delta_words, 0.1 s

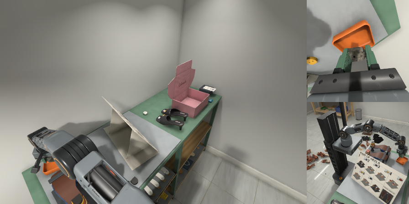R -539 646 475, -22 96 15, -94 -17 -31, 35. Base. Camera 741, 0 53 85, 100 0 0

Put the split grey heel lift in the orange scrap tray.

R left 4 down 19 away 10 cw 1 close 35 B500500500
